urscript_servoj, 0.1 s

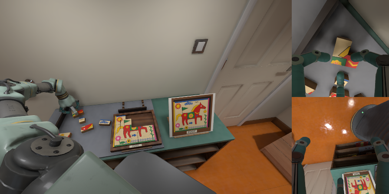R joints 115 85 -84 136 -120 142 90, 266 -382 1098, 0 0 -100, 0 100 0, 142, tips 0 -82 147, 71 41 147, -71 41 147. L joints 44 90 -80 59 -89 70 -34, 247 751 813, 0 0 -100, 93 37 0, 49, tips 0 33 134, 28 -16 133, -28 -16 134. Torso joints 377. Base. Camera 94 45 1418, 63 39 -68, 52 -85 0
servoj([2.0050, 1.4840, -1.4579, 2.3659, -2.0987, 2.4713, 1.5723]) # right
rq_move(0) # right
set_thumb([0.000, -0.082, 0.147]) # right
set_index([0.071, 0.041, 0.147]) # right
set_middle([-0.071, 0.041, 0.147]) # right
servoj([0.7718, 1.5705, -1.4039, 1.0315, -1.5450, 1.2190, -0.5981]) # left
rq_move(167) # left
set_thumb([0.000, 0.033, 0.134]) # left
set_index([0.028, -0.016, 0.133]) # left
set_middle([-0.028, -0.016, 0.134]) # left
set_torso([0.377])
set_base([0.000, 0.000, 0.0000])

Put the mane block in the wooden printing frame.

servoj([0.7442, 1.5384, -1.4208, 0.9947, -1.4996, 1.1734, -0.6064]) # left
rq_move(166) # left
set_thumb([0.000, 0.032, 0.133]) # left
set_middle([-0.028, -0.016, 0.133]) # left
set_base([0.000, 0.000, -0.0001])
